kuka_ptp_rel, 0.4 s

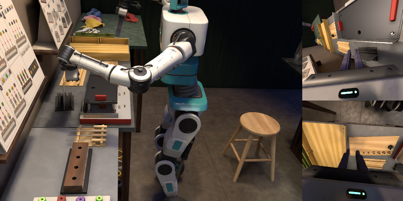R joints 131 78 -115 123 97 -90 43, 398 -349 213, 21 0 -98, -1 100 0, 26. L joints 71 55 -62 79 118 -79 28, 534 213 176, 6 -71 -70, -11 69 -71, 13. Torso joints 394. Base. Camera 219 1464 806, -3 -86 -51, -100 0 7

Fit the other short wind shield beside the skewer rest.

R: PTP_REL {A1 -0.08, A2 0.00, A3 -0.06, A4 0.03, A5 -0.09, A6 0.10, A7 0.02}
L: PTP_REL {A1 -1.63, A2 -1.05, A3 1.86, A4 -1.20, A5 -3.84, A6 1.11, A7 -34.44}
